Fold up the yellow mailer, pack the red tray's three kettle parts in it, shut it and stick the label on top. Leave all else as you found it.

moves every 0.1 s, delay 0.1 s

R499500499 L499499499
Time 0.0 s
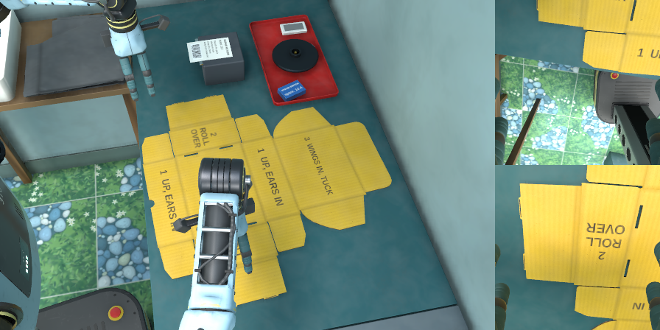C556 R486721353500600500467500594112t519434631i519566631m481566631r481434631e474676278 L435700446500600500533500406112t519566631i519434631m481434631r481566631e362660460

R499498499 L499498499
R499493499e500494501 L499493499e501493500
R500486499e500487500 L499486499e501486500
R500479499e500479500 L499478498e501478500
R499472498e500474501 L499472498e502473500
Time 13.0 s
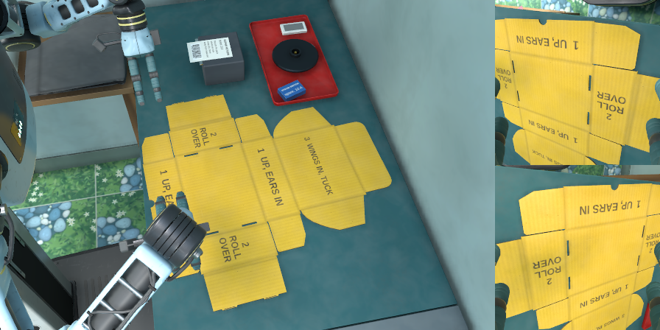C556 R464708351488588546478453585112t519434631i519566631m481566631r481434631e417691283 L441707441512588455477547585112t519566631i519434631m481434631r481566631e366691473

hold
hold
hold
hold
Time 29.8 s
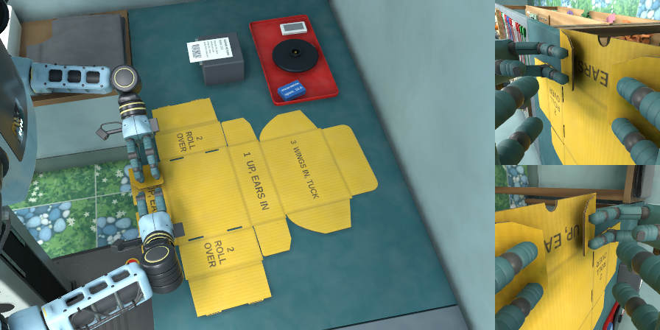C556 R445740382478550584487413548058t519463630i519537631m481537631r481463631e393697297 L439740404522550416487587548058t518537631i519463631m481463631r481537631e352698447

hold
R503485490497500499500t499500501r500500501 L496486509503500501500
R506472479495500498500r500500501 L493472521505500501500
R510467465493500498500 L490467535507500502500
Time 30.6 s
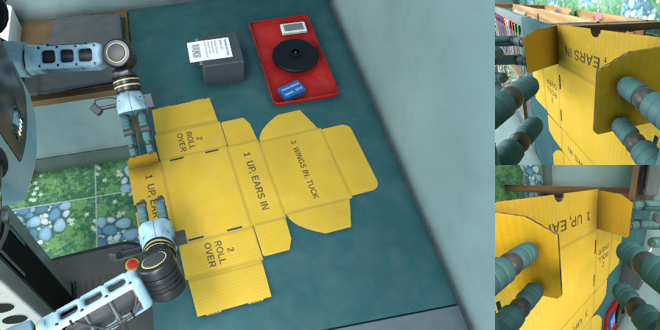C556 R451730368479559578485419556058t518463631i519537631m481537631r481463631e397694288 L437730419521558422485581557058t518537631i519463631m481463631r481537631e350694457

R564491479493500498500 L543491552507501502500e548505527
R568494488494500498500 L552495546506500502500
R570498495494500498500 L556498541506500502500
R570501500495501498500 L559501537505499501500
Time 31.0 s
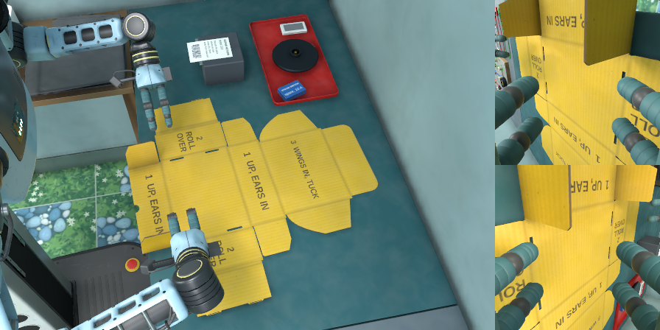C556 R470727361479564574483424562058t518463631i519537631m481537631r481463631e415694289 L450727435519564426484577562058t518537631i519463631m481463631r481537631e367696465

R569503502495501498500 L560502535505499501500
R569504504496501498500 L561504533505499500500
R567506504496501498500 L560506531505499500500
R561513505496501498500 L554513527505500500500
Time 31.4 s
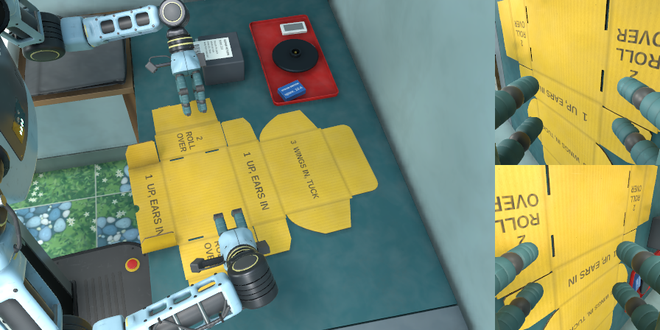C556 R492729361480568571482427566058t518463631i519537631m481537631r481463631e434692297 L470729446518568429483573566058t518537631i519463631m481463631r481537631e387693470

R552521505 L547521523
R539530505497500498500 L535530517503500500500
R527534504 L525534511
R515527503 L514527505502499500500
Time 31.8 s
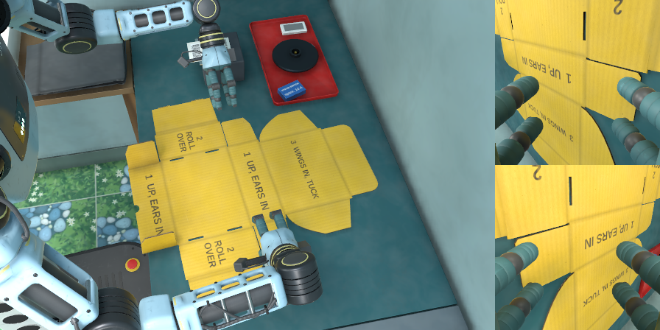C556 R509735362481570569482429568058t518463631i519537631m481537631r481463631e447688306 L485735453518570431482572568058t518537631i519463631m481463631r481537631e403688469

hold
hold
L499502499
hold
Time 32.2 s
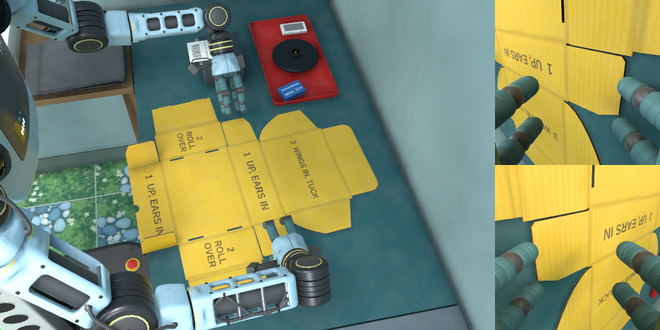C556 R512741363481571568481430568058t518463631i519537631m481537631r481463631e449687308 L487741454518571432482571568058t518537631i519463631m481463631r481537631e405688468

hold
R498507502500501500500 L500507498
R497513504501501501500 L500513496
R496514506 L501514493
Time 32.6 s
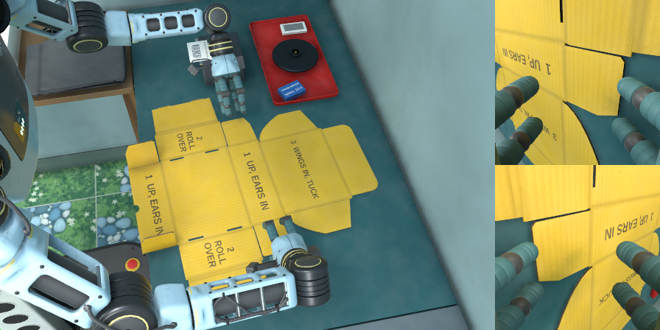C556 R512742363482571568481430569058t518463631i519537631m481537631r481463631e449687309 L487742454518571432482571569058t518537631i519463631m481463631r481537631e406688468

R496510508 L501511492
R496505508 L501505491
R496500508 L501501491
R496495507r500499500 L501495492
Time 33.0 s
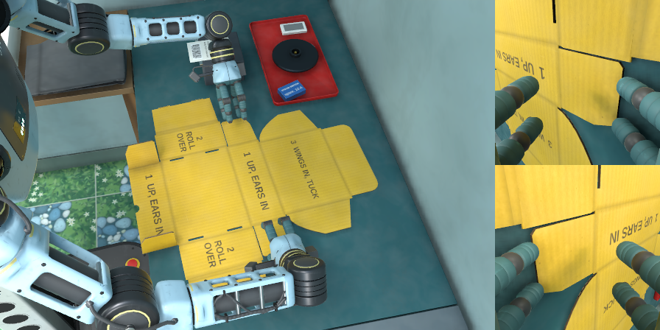C556 R511745365482570569482429568057t518464631i519537631m481537631r481464631e449687310 L488745452518571432482570569057t518537631i519463631m481463631r481537631e407688466

R497490506t501499500 L501490494499500500500
R498484505502500500500 L501483494497500499500
R498479505504500501500 L500478495495500499500t500498500r500498500
R496476506507500502500t500503499 L500475493493500498500t500496500r500496500
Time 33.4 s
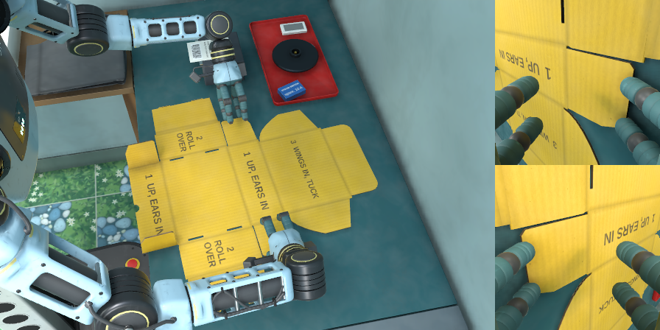C556 R511742367482571569482429568061t519460631i519537631m481537631r481460631e448688309 L488742450518571432482571568061t518540631i519463631m481463631r481540631e406688467

R496475508509500503500t500505499r500504499 L500475491491500498500r500495500
R495476510510500503500r500505499 L502476488490500497500t500494500r500494500
R496480510509500503500t500507500r500507500 L502480488490500497500
R499494499504500501500 L498495500496500499500t500493500r500493500
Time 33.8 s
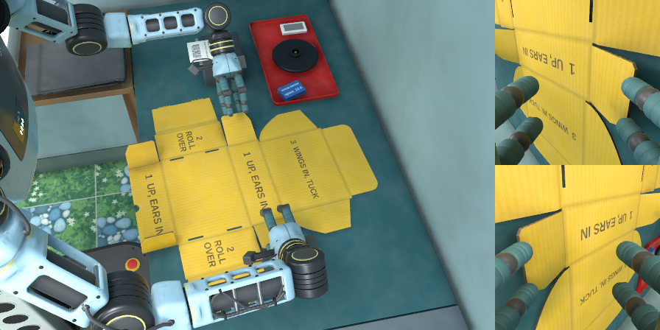C556 R510734368481565573484424563061t519460630i519537631m481537631r481460630e447688309 L489734449520565427483576563061t518540631i519463631m481463631r481540631e405689467

R502511486498500499500t500506501r500506501 L495511513502500501500
R504526481495500499500 L494527517505500502500r500495500
R503532484495500498500t500501500r500502500 L495532515505500501500t500499500r500498500
R501526491496500499500t500498500r500498500 L496526508504500501500t500502500r500502500
